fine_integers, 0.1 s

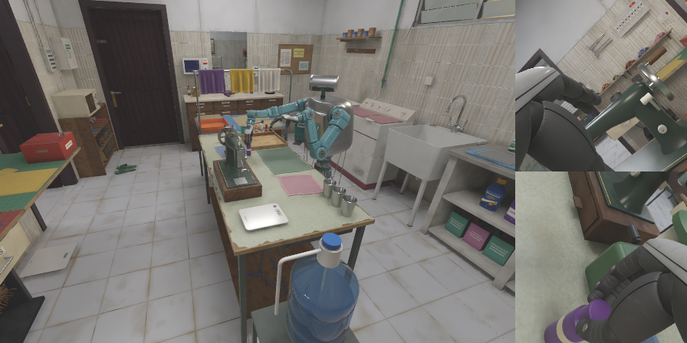R 664 -72 911, -4 0 -100, 69 72 -2, 20, tips 16 27 124, 20 61 125, 5 64 124. L 557 226 1102, 64 0 -77, -77 0 -64, 96, tips 15 12 123, 21 -106 124, 4 -106 125. Base. Camera 1195 1628 1576, -30 -84 -46, -94 33 1
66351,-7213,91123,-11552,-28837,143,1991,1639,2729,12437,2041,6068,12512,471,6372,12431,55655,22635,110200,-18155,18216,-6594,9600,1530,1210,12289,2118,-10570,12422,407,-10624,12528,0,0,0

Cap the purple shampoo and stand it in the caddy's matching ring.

66344,-7219,90423,-11544,-28806,222,524,1805,4791,11838,1979,4854,12100,518,5697,12179,55743,22620,110180,-18161,18221,-6588,9600,1508,1237,12345,2120,-10565,12424,408,-10619,12530,-14,19,0
